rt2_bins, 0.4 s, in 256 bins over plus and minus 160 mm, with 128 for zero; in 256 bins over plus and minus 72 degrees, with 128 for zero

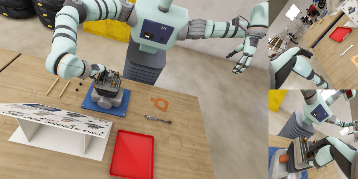R 517 -227 224, -15 12 -98, -72 66 19, 22, tips 12 22 105, 20 56 105, 6 57 105. L 392 329 397, 0 0 -100, -100 0 0, 81, tips 13 10 103, 18 -89 104, 3 -90 105. Base. Camera 868 -107 665, -60 8 -79, -14 97 20

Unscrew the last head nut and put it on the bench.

0 127 128 129 118 119 44 185 128 128 128 128 128 128 128 128 128 128 127 128 128 128 128 0 128 128 128 128 128 128 128 128 128 128 128 128
